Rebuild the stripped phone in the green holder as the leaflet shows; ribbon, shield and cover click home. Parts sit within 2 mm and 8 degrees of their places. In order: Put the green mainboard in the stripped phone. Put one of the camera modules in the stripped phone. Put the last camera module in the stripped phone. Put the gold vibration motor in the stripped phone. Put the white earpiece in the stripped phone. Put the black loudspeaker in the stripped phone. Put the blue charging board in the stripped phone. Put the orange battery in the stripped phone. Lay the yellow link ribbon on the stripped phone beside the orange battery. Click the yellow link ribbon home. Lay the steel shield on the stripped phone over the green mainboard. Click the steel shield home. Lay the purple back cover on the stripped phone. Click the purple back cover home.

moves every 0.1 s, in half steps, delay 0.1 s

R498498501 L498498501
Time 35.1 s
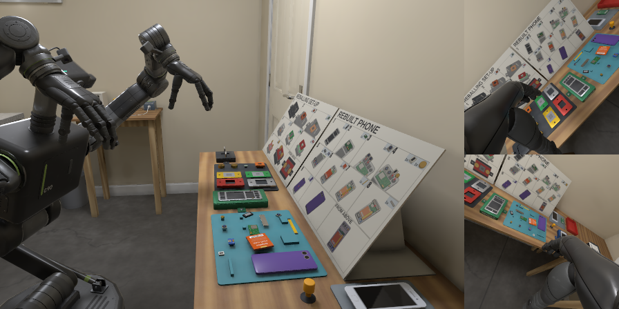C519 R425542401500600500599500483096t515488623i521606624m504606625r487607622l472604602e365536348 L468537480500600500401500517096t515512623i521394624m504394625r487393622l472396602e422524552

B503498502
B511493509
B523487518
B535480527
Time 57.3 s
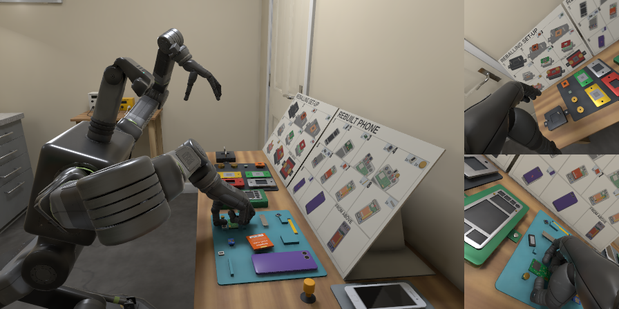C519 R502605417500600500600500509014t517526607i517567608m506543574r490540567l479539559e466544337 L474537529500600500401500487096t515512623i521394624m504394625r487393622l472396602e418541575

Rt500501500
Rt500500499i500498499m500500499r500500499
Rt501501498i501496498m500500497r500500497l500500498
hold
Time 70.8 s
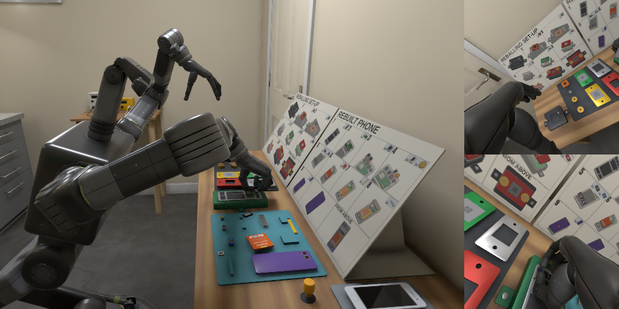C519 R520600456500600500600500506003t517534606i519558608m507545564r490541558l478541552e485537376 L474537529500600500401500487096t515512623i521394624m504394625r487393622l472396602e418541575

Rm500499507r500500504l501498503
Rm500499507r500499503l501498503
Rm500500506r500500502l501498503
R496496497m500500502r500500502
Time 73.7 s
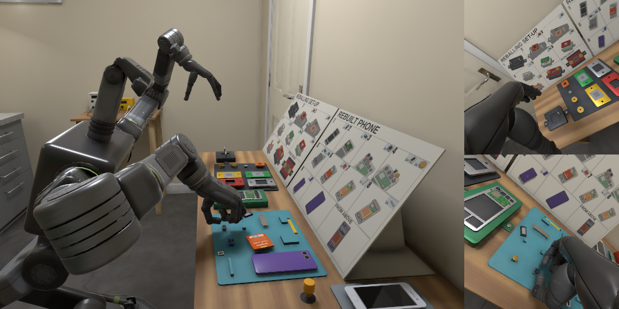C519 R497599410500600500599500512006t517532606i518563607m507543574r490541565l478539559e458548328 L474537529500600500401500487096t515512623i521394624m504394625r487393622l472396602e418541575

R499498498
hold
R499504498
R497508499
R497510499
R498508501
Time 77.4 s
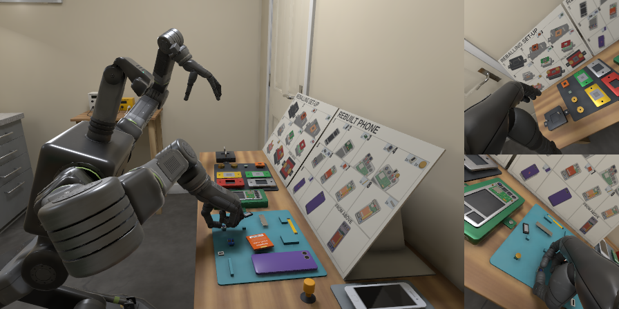C519 R496602410500600500599500512001t518535606i519557607m507544566r490541558l479540553e459549328 L474537529500600500401500487096t515512623i521394624m504394625r487393622l472396602e418541575

R501470502m500501499r500501499l500501499
R509454516499502498500
R519446535497502495500
R535460563493504492500e552440574
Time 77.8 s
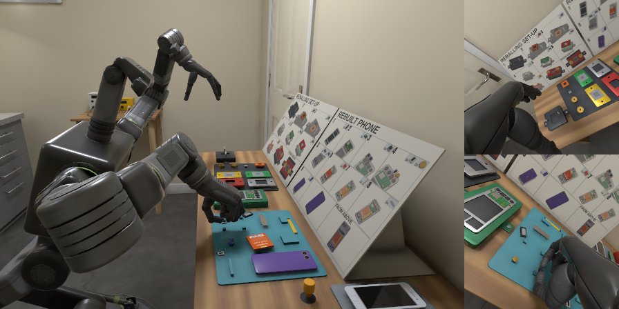C519 R498596412501600500599499511001t518534606i519557607m507544564r490542557l478541552e461544332 L474537529500600500401500487096t515512623i521394624m504394625r487393622l472396602e418541575

R546480584491506491500e569438601
R554494598489506488500e576446623
R555498600491506487500e568462625
R554498598491506487500
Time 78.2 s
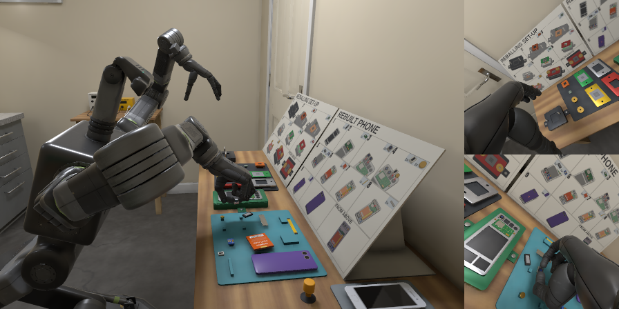C519 R506592427506600494599494509001t518534606i519557607m507545564r490542557l478541552e471535349 L474537529500600500401500487096t515512623i521394624m504394625r487393622l472396602e418540575

R555498596491508487500
R547506586492506489500
R539514572492506490500
R525522546496504493500
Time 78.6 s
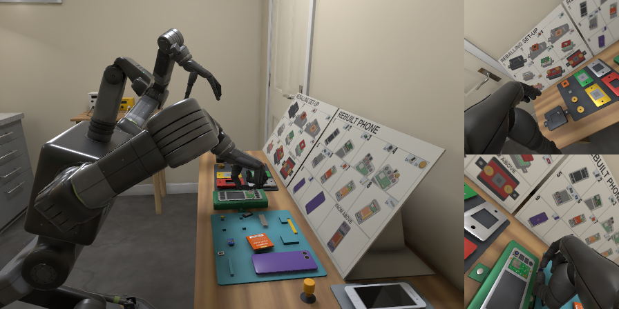C519 R517593446514598486599487505001t518534606i519557607m507545564r490542557l478541552e481531373 L474537529500600500401500487096t515512623i521394624m504394625r487393622l472396602e418541575

R512524521
R504518503
R499506498
hold
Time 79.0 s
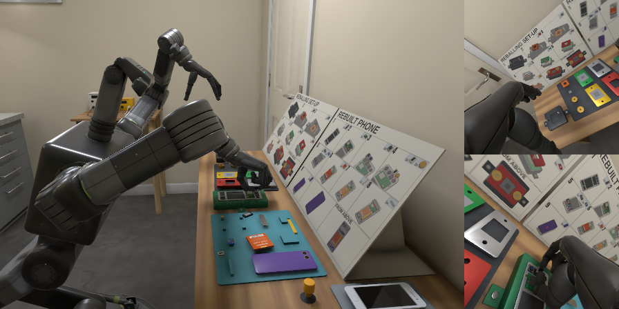C519 R520597452516597484599484503001t518534606i519557607m507545564r490542557l478541552e484533382 L474537529500600500401500487096t515512623i521394624m504394625r487393622l472396602e418540575

hold
hold
hold
R499500498497498499500
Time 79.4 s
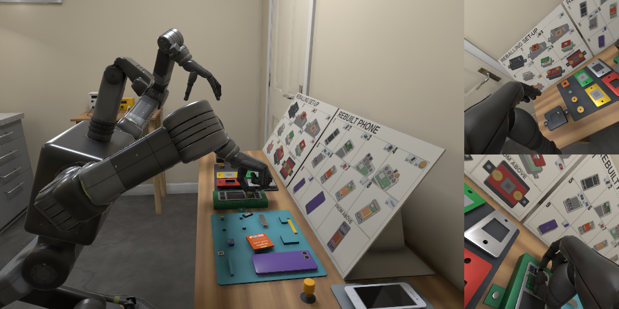C519 R520598452517597484599484503001t518534606i519557607m507545564r490542557l478541552e484533382 L474537529500600500401500487096t515512623i521394624m504394625r487393622l472396602e418541575

R499504498496498500500
R499506498
R497506499
hold
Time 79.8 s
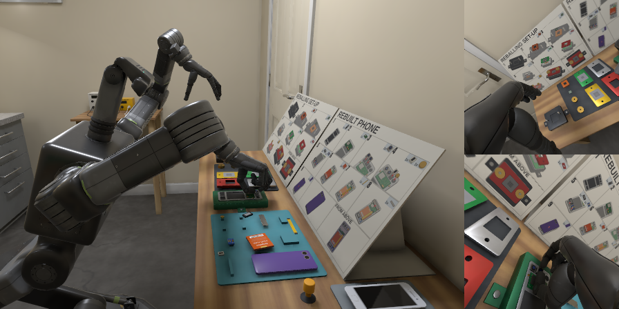C519 R520599452517597482599484504001t518534606i519557607m507545564r490542557l478541552e484533383 L474537529500600500401500487096t515512623i521394624m504394625r487393622l472396602e418541575

R496498500503500501500
R496498500506498506500
R497500499514498513500
R500500496527498524500
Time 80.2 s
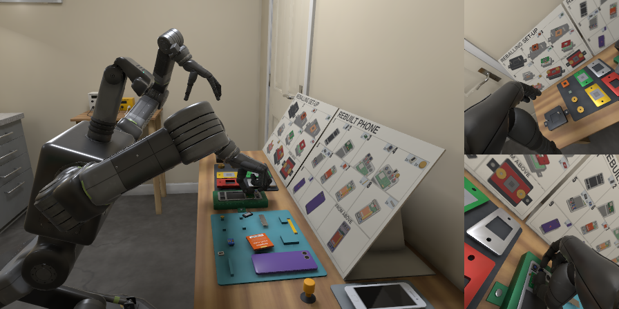C519 R520599453514598485599486505001t517535606i519557607m507545564r490542557l478541552e484534382 L474537529500600500401500487096t515512623i521394624m504394625r487393622l472396602e418541575

R503500494531498527500
R502498495
R499496498507500505500
Rt501504498i500497499
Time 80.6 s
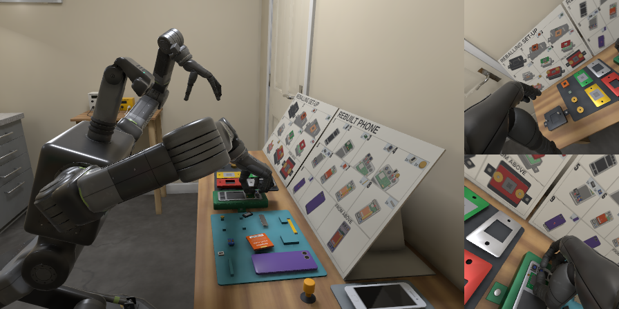C519 R520599453500600500600500505001t517535606i519557607m507545564r490542557l478541552e485539373 L474537529500600500401500488096t515512623i521394624m504394625r487393622l472396602e418541575

R499498498500500500500
hold
R499498498
R499496498
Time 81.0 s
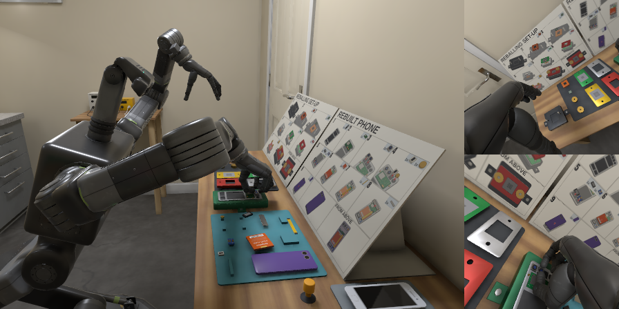C519 R520599453500600500600500505001t518535606i518558608m507545564r490542557l478541552e485539373 L474537529500600500401500487096t515512623i521394624m504394625r487393622l472396602e418541575

R497492499499500498500
R497494499495498487500e496486509
R497496499492494473500
R499500498493494474500
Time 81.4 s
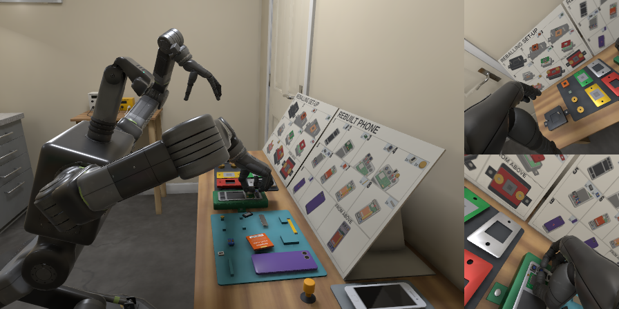C519 R520599453509600497599491506001t518535606i518558608m507545564r490542557l478541552e484536375 L474537529500600500401500488096t515512623i521394624m504394625r487393622l472396602e418540575

R499502498
R499502498
R496500500
R494498501504500503500
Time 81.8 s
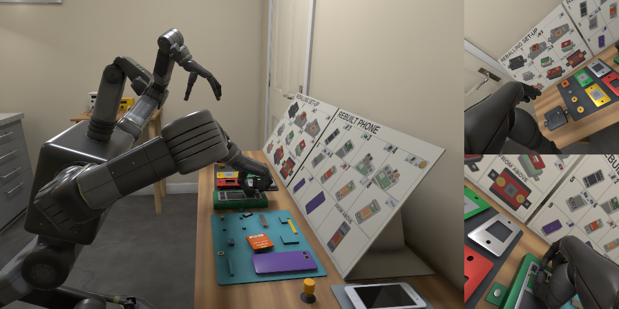C519 R520599453514599496599486508001t518535606i518558608m507545564r490542557l478541552e484536375 L474537529500600500401500487096t515512623i521394624m504394625r487393622l472396602e418540575

R494498501507500508500
R499498498517500518500
R502498495525498525500
R503498494520498521500
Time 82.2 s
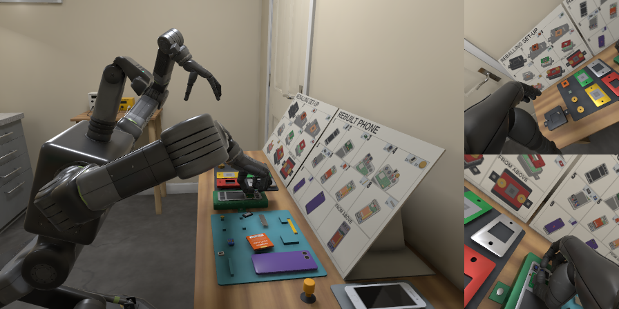C519 R520599454506600503600494507001t518535606i518558608m507545564r490542557l478541552e484537373 L474537529500600500401500487096t515512623i521394624m504394625r487393622l472396602e418540575

hold
hold
hold
hold
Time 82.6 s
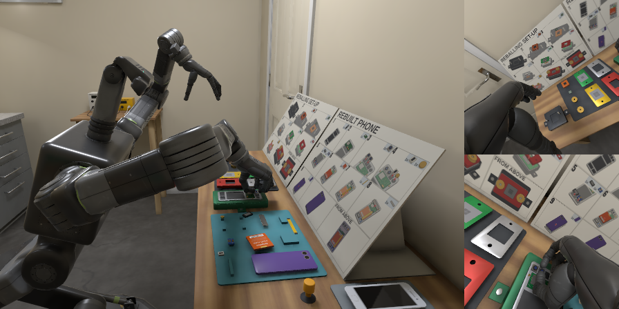C519 R520599454499600510600500508001t518535606i518558608m507545564r490542557l478541552e484540368 L474537529500600500401500487096t515512623i521394624m504394625r487393622l472396602e418540575

hold
hold
R498498496
Ri501495498
hold
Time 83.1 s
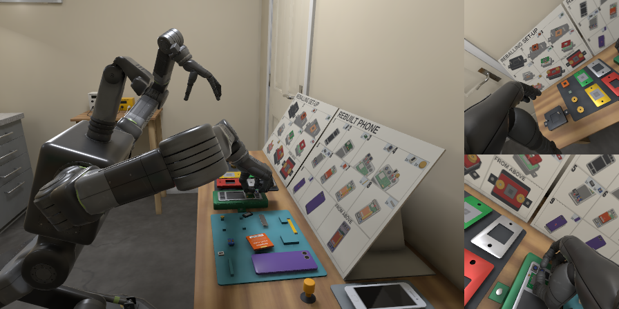C519 R520599453499600509600500508001t518535606i518558608m507545564r490542557l478541552e484540368 L474537529500600500401500487096t515512623i521394624m504394625r487393622l472396602e418540575

hold
hold
hold
R499500498
hold
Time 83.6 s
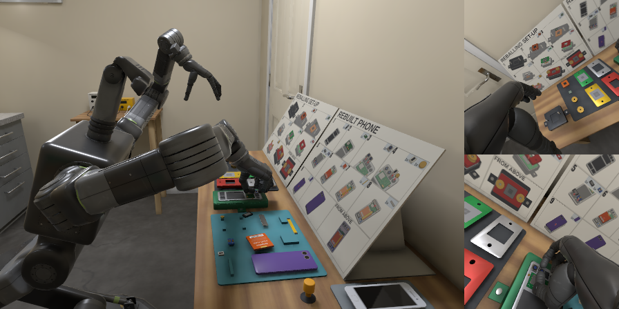C519 R520599453499600509600500508001t518535606i518557608m507545564r490542557l478541552e484540368 L474537529500600500401500487096t515512623i521394624m504394625r487393622l472396602e418540575

hold
R499500498
hold
hold
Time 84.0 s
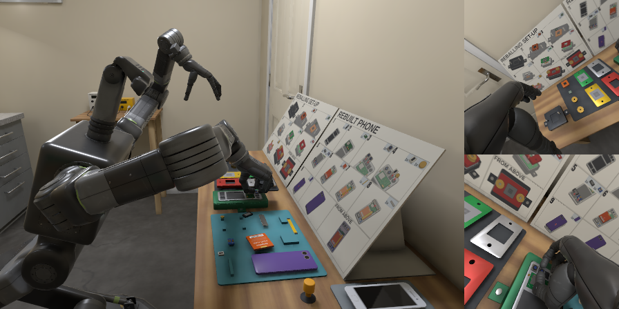C519 R520600453499600509600500508001t518535606i519557608m507545564r490542557l478541552e484541368 L474537529500600500401500487096t515512623i521394624m504394625r487393622l472396602e418540575

Rt499502499i500498498
Rt500501500i500499500
Rt500499500i500501500
R498498496t500498500i500502500
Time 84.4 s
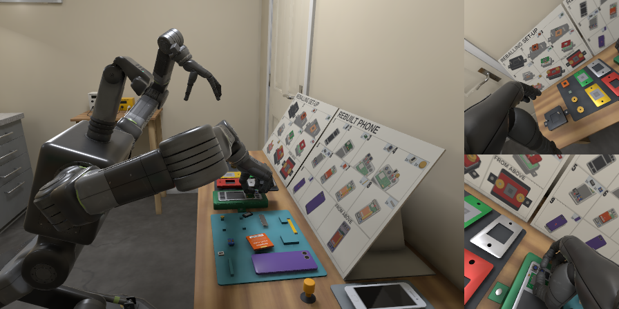C519 R520600453499600509600500508002t518534606i518557608m507545564r490542557l478541552e485541368 L474537529500600500401500487096t515512623i521394624m504394625r487393622l472396602e418540575

Rt500497500i500503500
hold
hold
R497496499
R497492499496500500500t501499501
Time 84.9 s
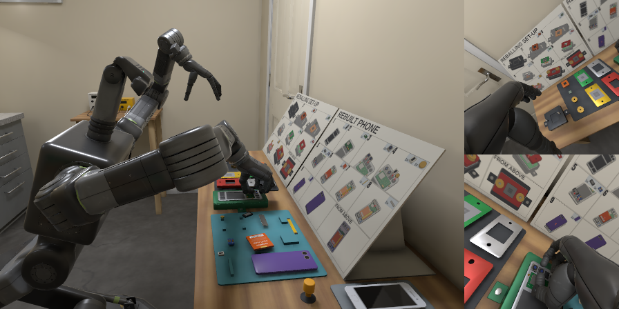C519 R520600453499600509600500508006t518532606i518560608m507545564r490542557l478541552e485541368 L474537529500600500401500487096t515512623i521394624m504394625r487393622l472396602e418540575

R498486501486500499500i500501500m500500501r500500501l500500501
R499484503481500499500t500501500m500499505r500499504l501498503
Rm500500506l500498505
Rm500500506l500499504
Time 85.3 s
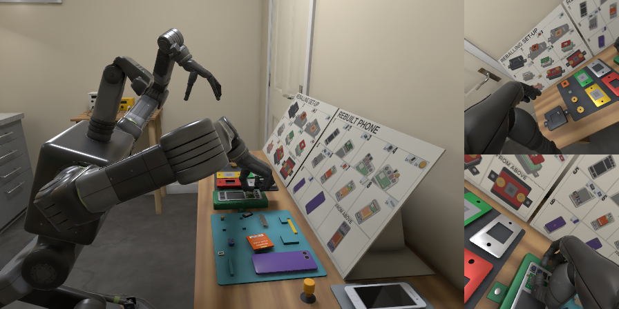C519 R520598453500600502600500508006t518531607i518561608m507544565r490542559l478541553e484538372 L474537529500600500401500487096t515512623i521394624m504394625r487393622l472396602e418540575

R498498496m499500505r500500502l500500502
Rm499499504r500500502l500500502
R497494499
R496484497r499500502
